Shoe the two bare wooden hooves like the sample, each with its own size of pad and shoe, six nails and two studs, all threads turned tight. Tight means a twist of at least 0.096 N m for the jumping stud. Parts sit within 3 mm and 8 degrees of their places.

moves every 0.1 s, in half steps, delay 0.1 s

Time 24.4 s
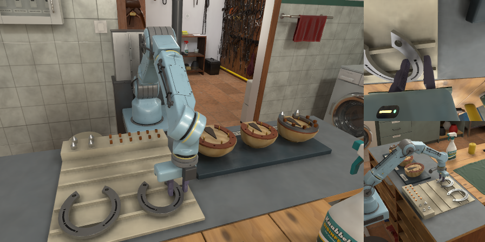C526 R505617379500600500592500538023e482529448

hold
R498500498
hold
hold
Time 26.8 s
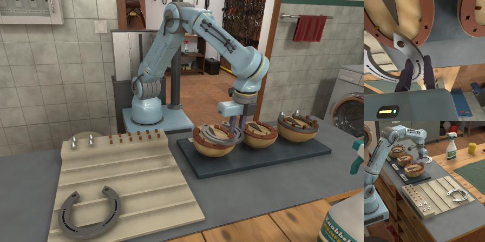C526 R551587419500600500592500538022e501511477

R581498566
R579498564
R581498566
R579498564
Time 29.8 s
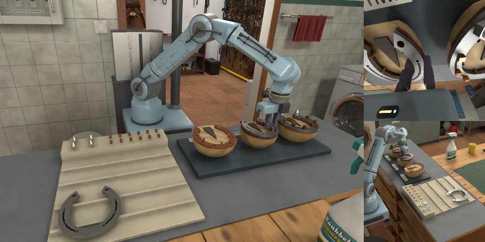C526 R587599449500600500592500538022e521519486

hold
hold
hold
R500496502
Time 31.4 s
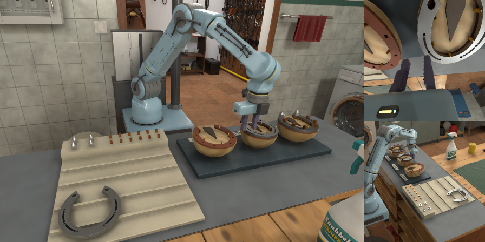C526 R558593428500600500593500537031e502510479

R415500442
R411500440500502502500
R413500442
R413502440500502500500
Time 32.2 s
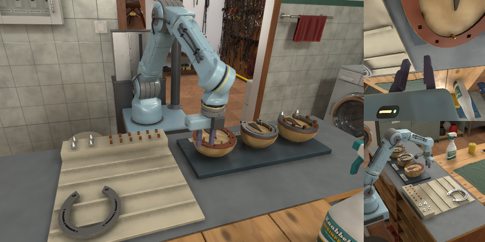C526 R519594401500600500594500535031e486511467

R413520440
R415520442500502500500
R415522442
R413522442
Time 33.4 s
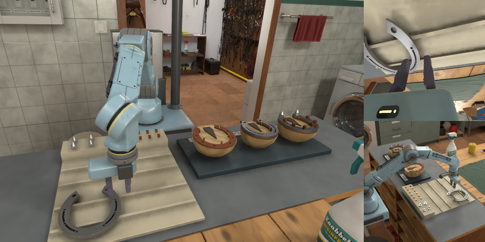C526 R467608365500600500595500532031e463532442

R494506496
R496502498
hold
hold
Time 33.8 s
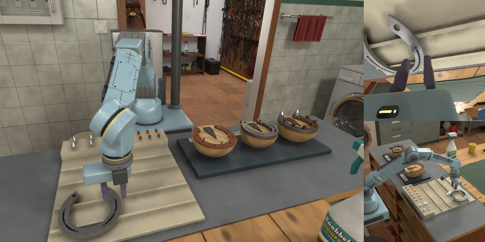C526 R466609364500600500595500532031e463533442

hold
hold
R502516500
R502528500
R502530500
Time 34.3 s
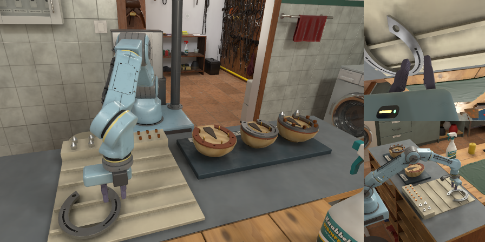C526 R466612364500600500595500532031e463534441

R500524500
R500522500
R500516500500500500470
R498508500
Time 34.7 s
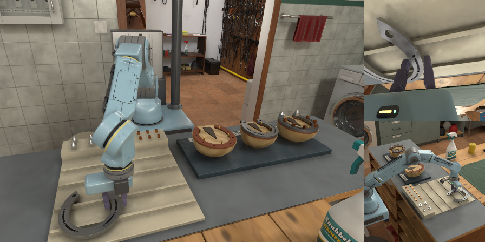C526 R466617364500600500595500532030e463536440

R496502498
hold
hold
R498500500
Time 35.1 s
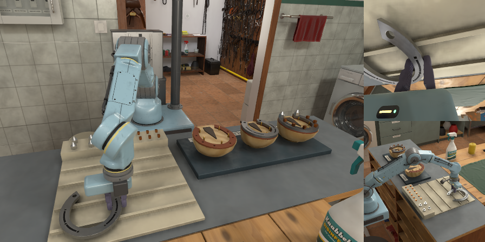C526 R466617364500600500595500532023e463536439

hold
hold
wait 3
R502474502
R510448508
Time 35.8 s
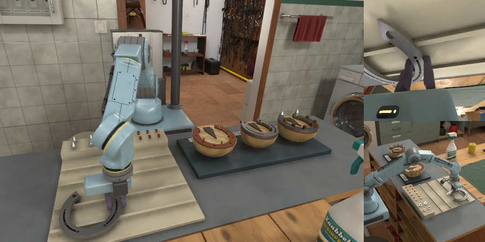C526 R466616364501600501595499532023e463535440

R531428525
R554428543
R571442559
R577460564
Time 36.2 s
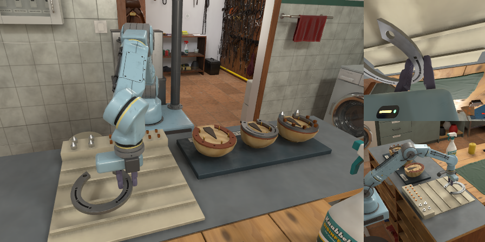C526 R476602373501600500595499532023e468523449

R581468564500500502500
R581468566
R581468568
R583468568
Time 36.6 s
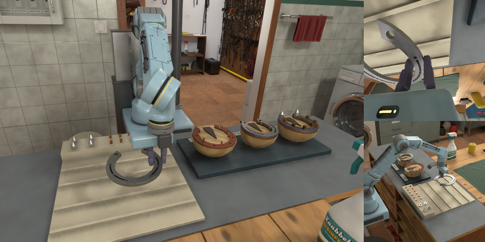C526 R494596388501600500595499531023e476513461

R581468566
R581468566
R579470566
R581476566
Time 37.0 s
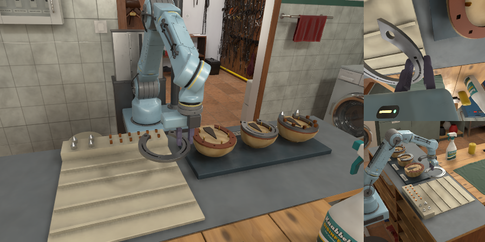C526 R512589403501600501595499531023e482507472

R583484568500500502500
R585490570
R585496570
R583498568498500502500
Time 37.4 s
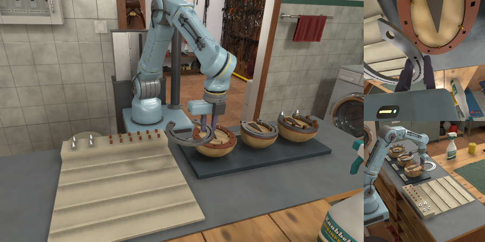C526 R531587419501600501595499531023e489504480

R579496566
R575496564
R554504543
R529510525
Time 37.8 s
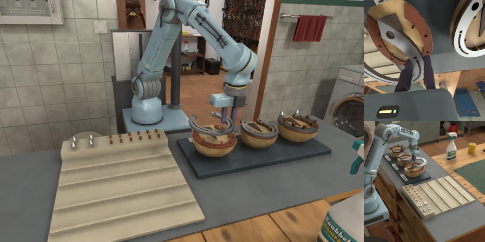C526 R546588432500600501595500531023e495503485

R512508509
R506502506
hold
hold
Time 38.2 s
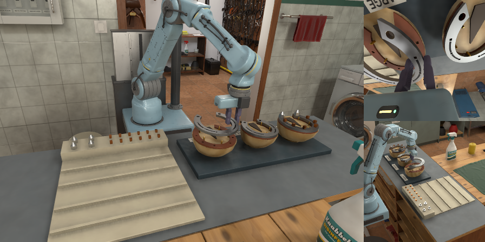C526 R548589434500600501595499531023e496504485

hold
R500498500498500504500
hold
hold
R498496500
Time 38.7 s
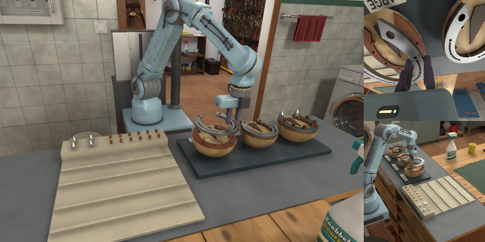C526 R548589434499600501595500531023e496504486

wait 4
R498496500
hold
hold
hold
R498516500
R498532500
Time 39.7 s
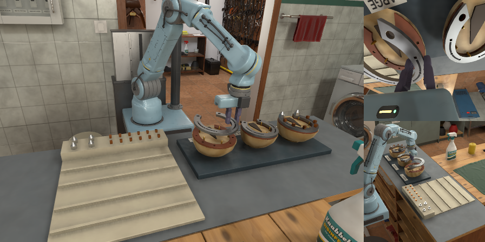C526 R548589434500600500595500531023e497504485

R498534500
R498524500
R498518500
R498514500
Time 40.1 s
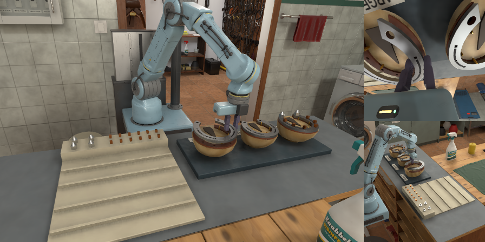C526 R548597434500600501595500531023e498506483

R498512500
R500512500
hold
R500504500
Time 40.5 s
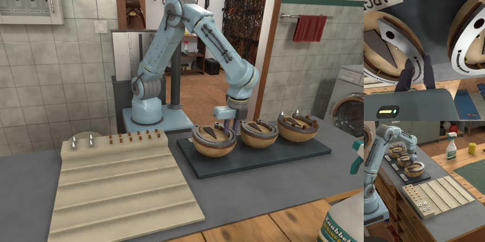C526 R548599434500600500595500531023e499506483

hold
hold
R500506500500500500510
R500506500500500500508
hold
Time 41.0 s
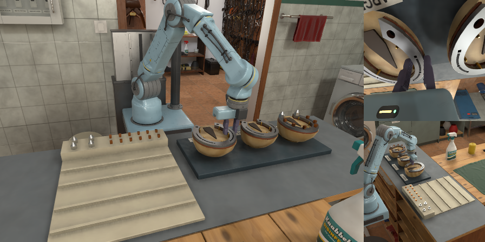C526 R548599434500600501595500531033e498506483

hold
hold
R502502500
R502492500
R502478500
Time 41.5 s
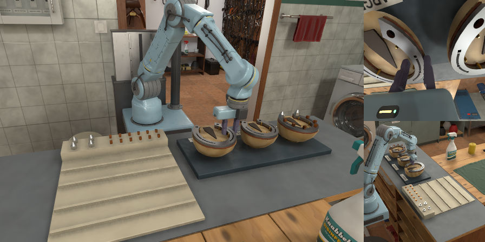C526 R548599434499600501595500531031e499506483

R488470503500500500490
R466474508
R438484511
R415494514
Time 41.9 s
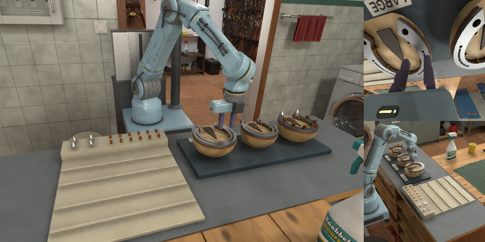C526 R541593435500600500595500531031e493502487

R401498515
R397500517
R397502517
R399502517
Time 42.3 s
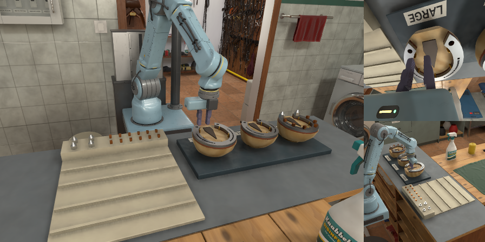C526 R518594439500600500595500531021e481496493

R399510517500500500500
R401522517
R407530517
R407534517
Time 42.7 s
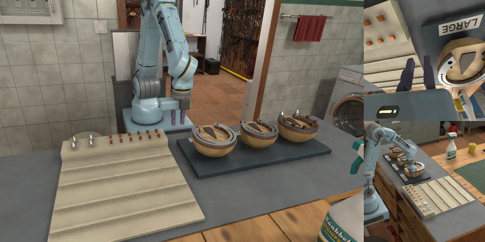C526 R496598442500600500595500531021e472493498

R426530512500498500500
R456526506
R478520503
R492510502
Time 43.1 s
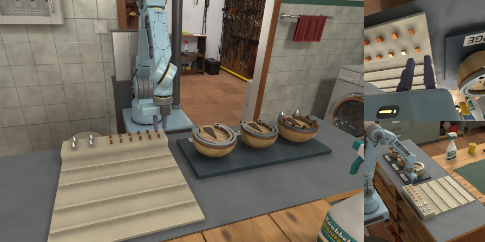C526 R485604444500600500595500531021e469493496

R496504502
hold
hold
hold
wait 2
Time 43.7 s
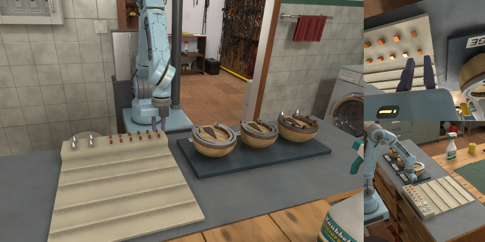C526 R485604444500600500595500531021e469493496

R498516500
R496530502
R496530502
R498520500500500500480
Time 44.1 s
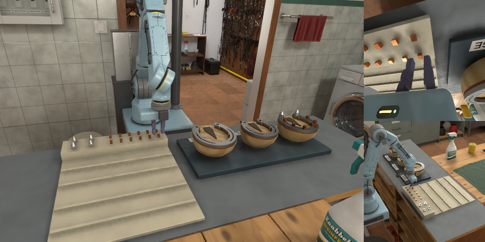C526 R484609444500600500595500531021e470494493

R496512498
R496504498
R496500500
hold
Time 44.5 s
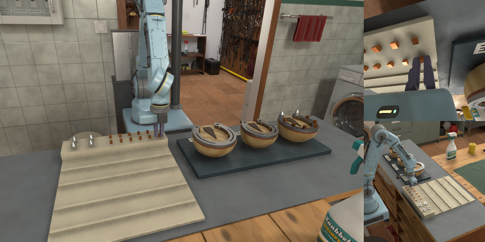C526 R483610444500600500595500532008e471495491

R500500500
hold
hold
R500476500
R502448500
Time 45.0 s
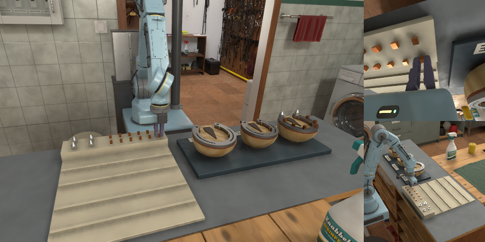C526 R483610444500600500595500532008e470494493

R506422500
R516414497
R544428498
R576448496
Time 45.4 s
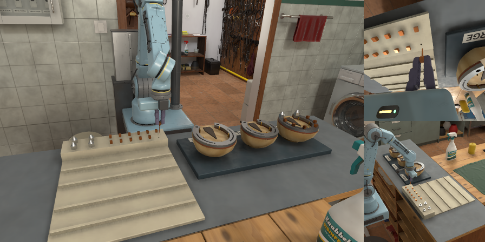C526 R486593444500600500595500531008e467491504

R596466495
R600476495
R600482495
R600486495
